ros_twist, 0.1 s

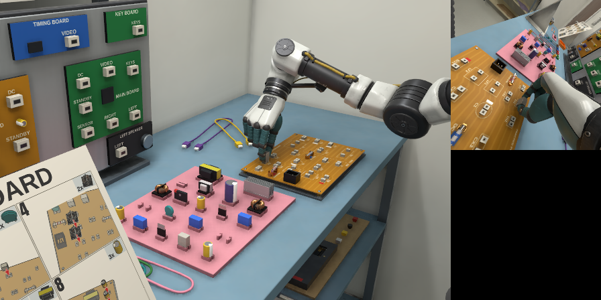R 520 -438 39, 3 3 -100, 34 94 4, 5, tips 16 32 124, 16 59 126, 6 45 63, -10 43 56, -22 42 51. Base. Camera 420 589 489, 17 -90 -40, -98 -20 3

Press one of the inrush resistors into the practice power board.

twist: {linear: {x: 0.000, y: 0.000, z: 0.000}, angular: {x: 0.00, y: 0.00, z: 0.00}}
gripper: {position: 0.000}
thumb: {thumb_x: 0.000, thumb_y: 0.000, thumb_z: 0.000}
index: {index_x: 0.000, index_y: 0.000, index_z: 0.000}
middle: {middle_x: 0.000, middle_y: 0.000, middle_z: 0.000}
ring: {ring_x: 0.000, ring_y: 0.000, ring_z: 0.000}
little: {little_x: 0.000, little_y: 0.000, little_z: 0.000}
cmd_vel: {linear: {x: 0.000, y: 0.000}, angular: {z: 0.00}}
